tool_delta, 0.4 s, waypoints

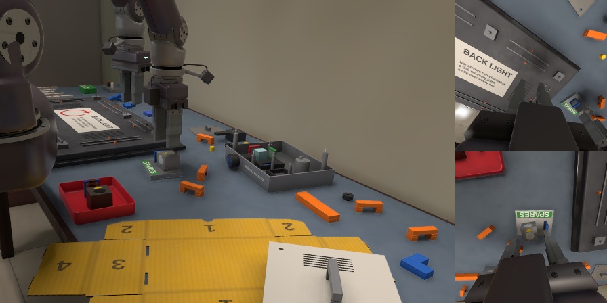R -116 282 928, 0 100 0, -56 0 83, 50. L -232 244 1139, 1 100 0, 83 0 -56, 26. Base. Camera 360, 2 31 95, 100 -6 0

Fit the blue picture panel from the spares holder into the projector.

R498495542500500501500 L500500500 B500500500
